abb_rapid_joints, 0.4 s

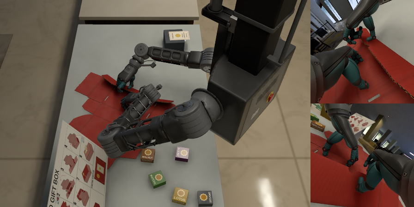R joints 39 2 -31 51 76 -70 -81, 578 40 46, -1 33 -94, -1 94 33, 25, tips 16 19 106, 16 75 108, 6 43 74, -10 40 66. L joints 52 33 -92 105 14 -74 97, 483 67 17, 2 -6 -100, -99 -16 -1, 74, tips 9 -2 124, 21 -90 126, 2 -91 124, -12 -91 122. Torso joints 388. Base. Camera -321 872 1416, 41 -49 -77, -76 -65 1
T_ROB_R: MoveAbsJ [39.4,2.1,-30.9,51.2,76.3,-70.2,-81.1], vmax, fine, tool0;
T_ROB_R: g_MoveTo 25.0;
T_ROB_R: Set_thumb [16.5,19.2,105.9];
T_ROB_R: Set_index [16.2,75.1,107.6];
T_ROB_R: Set_middle [6.1,43.4,74.3];
T_ROB_R: Set_ring [-9.7,40.1,66.2];
T_ROB_L: MoveAbsJ [52.2,33.3,-91.9,104.8,14.2,-74.5,96.5], vmax, fine, tool0;
T_ROB_L: g_MoveTo 73.8;
T_ROB_L: Set_thumb [9.1,-1.7,123.7];
T_ROB_L: Set_index [20.7,-89.6,125.6];
T_ROB_L: Set_middle [2.0,-91.4,123.9];
T_ROB_L: Set_ring [-12.4,-91.0,121.7];
Set_torso [387.8];
Set_base [0.0,0.0,0.0];

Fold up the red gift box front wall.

T_ROB_R: MoveAbsJ [41.8,6.4,-30.7,53.1,77.8,-78.9,-83.2], vmax, fine, tool0;
T_ROB_R: g_MoveTo 26.9;
T_ROB_R: Set_thumb [11.9,17.3,106.9];
T_ROB_R: Set_index [16.1,75.2,107.6];
T_ROB_R: Set_middle [6.5,43.4,74.4];
T_ROB_R: Set_ring [-9.7,40.7,66.0];
T_ROB_L: MoveAbsJ [51.1,33.1,-92.5,104.2,13.4,-73.5,97.4], vmax, fine, tool0;
T_ROB_L: g_MoveTo 14.0;
T_ROB_L: Set_thumb [16.8,-45.6,116.4];
T_ROB_L: Set_index [20.8,-65.4,123.6];
T_ROB_L: Set_middle [3.8,-79.2,123.8];
T_ROB_L: Set_ring [-12.4,-83.5,121.7];
Set_torso [386.6];
